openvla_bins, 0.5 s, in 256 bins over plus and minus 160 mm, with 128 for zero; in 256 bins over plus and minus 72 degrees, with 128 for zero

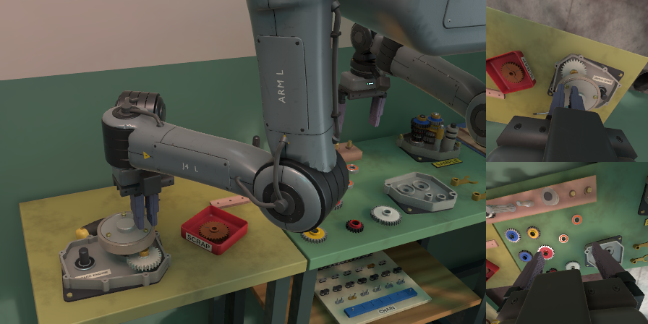R 263 -91 1249, -6 87 50, 91 -16 38, 94. L -176 102 966, -5 86 50, -87 20 -45, 14. Base. Camera 682, 5 -87 -50

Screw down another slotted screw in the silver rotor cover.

128 128 128 128 128 128 255 123 129 127 134 36 74 37 128 128 128
